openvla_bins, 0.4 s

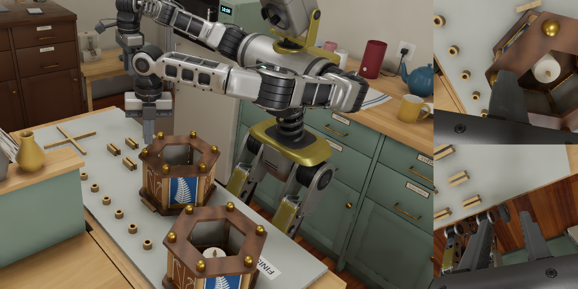R -278 -240 1313, -8 85 52, -52 -48 71, 34. L -174 -15 1051, -9 85 52, 98 -3 21, 0. Base. Camera 735, 8 -85 -52

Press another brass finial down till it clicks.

128 128 128 128 128 128 78 143 106 167 128 128 128 0 128 128 128
